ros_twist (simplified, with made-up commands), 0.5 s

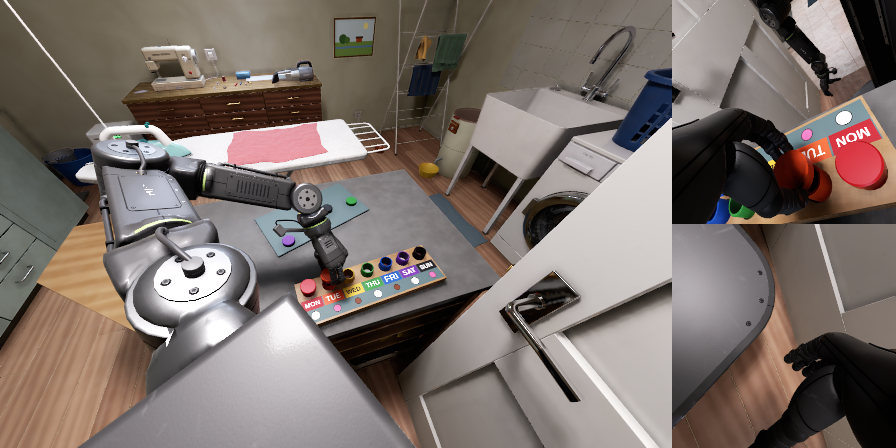R 41 -260 355, -49 -8 -87, 87 -2 -48, 81, tips 13 -10 103, 18 89 104, 3 90 105, -11 90 102, -24 88 86. L 288 293 863, 0 0 -100, 6 100 0, 34, tips 12 -16 104, 20 -64 105, 6 -63 105, -8 -35 47, -18 -35 43. Base. Head 48 47. Camera 104 61 1362, 46 51 -73, 74 -67 0

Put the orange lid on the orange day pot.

right_twist: {linear: {x: 0.000, y: 0.000, z: 0.000}, angular: {x: 0.00, y: 0.00, z: 0.00}}
right_gripper: {position: 0.081}
right_thumb: {thumb_x: 0.000, thumb_y: 0.000, thumb_z: 0.000}
right_index: {index_x: 0.000, index_y: 0.000, index_z: 0.000}
right_middle: {middle_x: 0.000, middle_y: 0.000, middle_z: 0.000}
right_ring: {ring_x: 0.000, ring_y: 0.000, ring_z: 0.000}
right_little: {little_x: 0.000, little_y: 0.000, little_z: 0.000}
left_twist: {linear: {x: 0.000, y: 0.000, z: -0.041}, angular: {x: 0.00, y: 0.00, z: 0.00}}
left_gripper: {position: 0.019}
left_thumb: {thumb_x: 0.000, thumb_y: 0.000, thumb_z: 0.000}
left_index: {index_x: 0.000, index_y: 0.000, index_z: 0.000}
left_middle: {middle_x: 0.000, middle_y: 0.000, middle_z: 0.000}
left_ring: {ring_x: 0.000, ring_y: 0.000, ring_z: 0.000}
left_little: {little_x: 0.000, little_y: 0.000, little_z: 0.000}
cmd_vel: {linear: {x: 0.000, y: 0.000}, angular: {z: 0.000}}
head: {pan: 0.00, tilt: 0.00}
